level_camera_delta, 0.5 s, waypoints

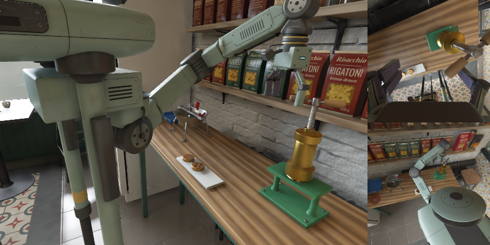R 294 137 588, -1 100 0, 15 0 -99, 119. Base. Camera 451, 1 34 94, 100 -2 0

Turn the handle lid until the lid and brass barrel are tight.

R580503517500500500501 B500500500
